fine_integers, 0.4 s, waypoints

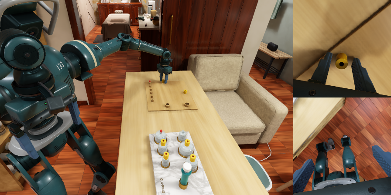R 341 -142 331, 0 0 -100, 0 -100 0, 110. L 249 746 27, -1 1 -100, 94 -35 -1, 38. Base. Camera 667 -290 637, -39 72 -57, 88 48 0
34130,-14171,33066,-31390,17,-12,11000,24876,74638,2661,-25712,-17862,52,3844,0,0,0

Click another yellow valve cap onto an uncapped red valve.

34131,-14175,33066,-31390,18,-12,11000,24801,74698,2656,-25707,-17866,50,1214,-7,6,1
